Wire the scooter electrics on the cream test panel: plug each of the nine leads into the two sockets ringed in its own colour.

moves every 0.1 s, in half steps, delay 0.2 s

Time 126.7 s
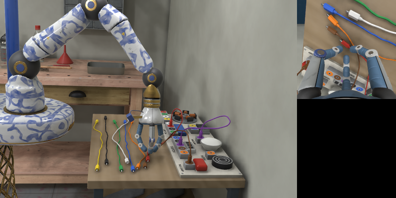C516 R507632554502598479493521598021t500481647i516509646m484509647e452515587

R495508485472516499500
R497512486475514499500
R499514490482510498500
R504514493
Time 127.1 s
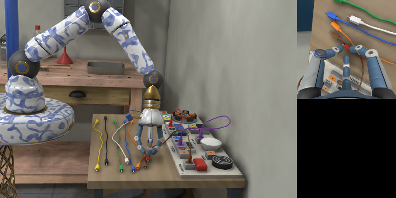C516 R506634551498593464502536593022t500481647i516509646m484509647e454520598

R510510499
R517508499
R522504499
R522500502503500499500
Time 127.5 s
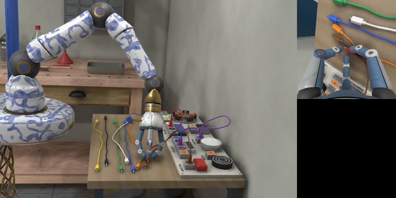C516 R507637550498591459506541591022t500481647i516509646m484509647e457524600

R520496505509500501500i500501501
R514488511519500500500
R508480514527500498500
R505478515527500498500
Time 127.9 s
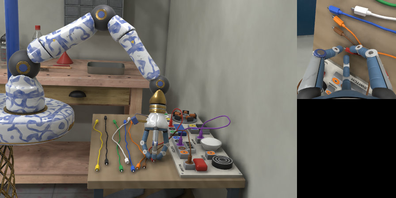C516 R512636551497593463506537593022t500481647i516509647m484509647e457524595

R504482512520500498500
R502490508510500499500
hold
hold
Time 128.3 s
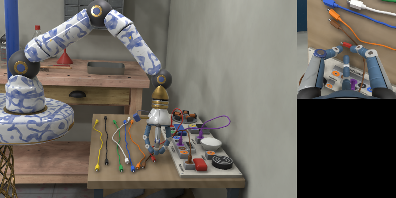C516 R513632554499598479506521598022t500481647i516510647m484509647e455519587

hold
hold
R492502497501486498500
R485504498503470499500
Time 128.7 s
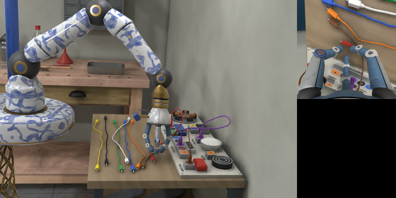C516 R513632554499598479506521598022t500481647i516510647m484509647e455519587

R483506497502466501500
R485508498500468500500
R490510496500480500500
R496514495
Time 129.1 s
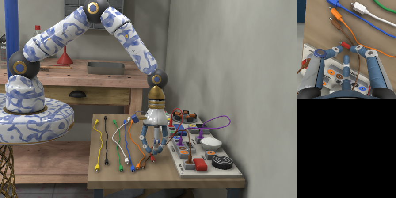C516 R511633554503598480486520597022t500481647i516510647m484509647e453516584

R502520497
R502520497
R501512494501500498500
R501506491
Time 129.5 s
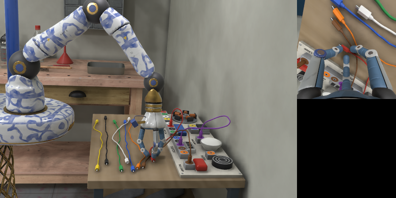C516 R510637553504598481480520596022t500481647i516510647m484509647e454518583

R503508488
R503510488t500501501i498497500m503499500
R502512489494500499500t500503501i497496500m504498500
R502514489488500497500i497496500m505498500
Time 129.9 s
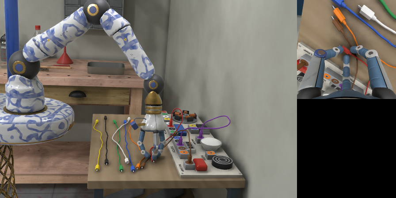C516 R510637552505598481481519596020t500483646i515511646m484509647e454518581

R503514492487500499500t500497501i502499501m505497500
R503514492487500499500t500502499i497496498m506497497
R503508492489500498500t500504498i495495497m508496495
R501498491492500497500i494494497m507496495
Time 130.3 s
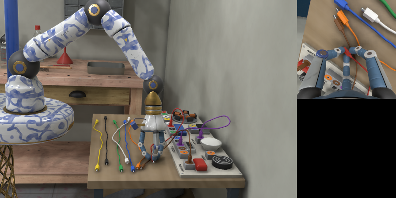C516 R511638550506596474481527594014t500485646i512509645m487507647e455519587

R500480493t500505498i493495497m508495495
R499466497t500505499i492495497m508495496e488482509
R500474500t500506498i491495496m509495495
Rt500507497i490495495m510495495
